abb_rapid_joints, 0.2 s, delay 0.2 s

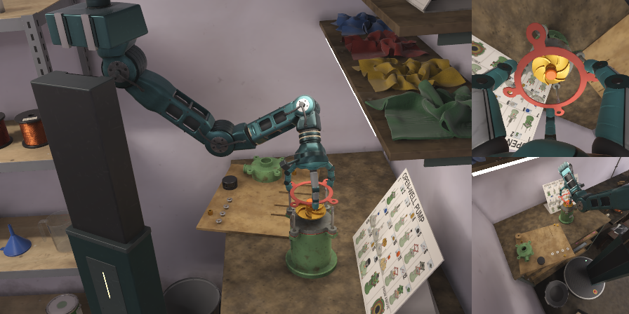R joints 68 41 76 -41 -106 -113, 211 -499 260, 1 0 -100, 87 50 0, 119, tips 0 -67 153, 59 34 153, -59 34 152. Torso joints 844. Base. Camera -928 -946 1041, 75 46 -47, 48 -87 -8
MoveAbsJ [67.6,41.2,75.6,-41.1,-105.5,-113.1], vmax, fine, tool0;
g_MoveTo 118.8;
Set_thumb [0.0,-67.3,153.0];
Set_index [59.0,34.1,152.7];
Set_middle [-58.6,33.8,152.4];
Set_torso [843.7];
Set_base [0.0,0.0,0.0];

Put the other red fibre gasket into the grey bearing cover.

MoveAbsJ [67.7,39.5,75.2,-40.5,-103.7,-111.7], vmax, fine, tool0;
g_MoveTo 104.4;
Set_thumb [0.0,-60.8,153.5];
Set_index [46.1,26.7,154.1];
Set_middle [-45.5,26.9,153.7];
